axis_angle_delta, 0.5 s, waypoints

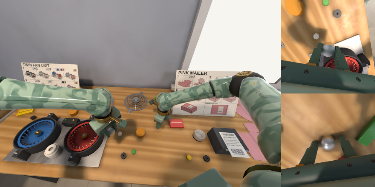R 426 -259 813, 0 0 -100, 61 -80 0, 54. L 400 24 941, 0 0 -100, -48 88 0, 30. Base. Camera 144 -28 1383, 70 -25 -67, -34 -94 0

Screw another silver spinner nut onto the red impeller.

right position: 0.0 0.0 -0.1; rotation: 0.37 -0.85 -0.37 0.1; gripper: 1.6
left gripper: 0.0
base: 0.0 0.0 0.0
